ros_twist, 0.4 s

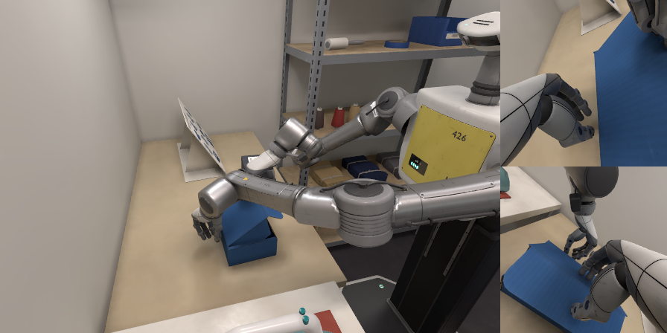R 577 -193 157, 7 1 -100, 99 11 7, 50, tips 13 17 134, 25 84 136, 6 84 135, -11 85 131. L 733 -140 64, -11 7 -99, -44 89 11, 17, tips 16 -34 134, 25 -67 135, 7 -67 135, -11 -67 131. Base. Camera 774 510 700, -21 -83 -51, -97 24 0

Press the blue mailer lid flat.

right_twist: {linear: {x: 0.000, y: 0.000, z: 0.000}, angular: {x: 0.00, y: 0.00, z: 0.00}}
right_gripper: {position: 0.050}
right_thumb: {thumb_x: 0.000, thumb_y: 0.000, thumb_z: 0.000}
right_index: {index_x: 0.000, index_y: 0.000, index_z: 0.000}
right_middle: {middle_x: 0.000, middle_y: 0.000, middle_z: 0.000}
right_ring: {ring_x: 0.000, ring_y: 0.000, ring_z: 0.000}
left_twist: {linear: {x: -0.003, y: 0.003, z: 0.001}, angular: {x: 0.00, y: 0.00, z: 0.00}}
left_gripper: {position: 0.017}
left_thumb: {thumb_x: 0.000, thumb_y: 0.000, thumb_z: 0.000}
left_index: {index_x: 0.000, index_y: 0.000, index_z: 0.000}
left_middle: {middle_x: 0.000, middle_y: 0.000, middle_z: 0.000}
left_ring: {ring_x: 0.000, ring_y: 0.000, ring_z: 0.000}
cmd_vel: {linear: {x: 0.000, y: 0.000}, angular: {z: 0.000}}
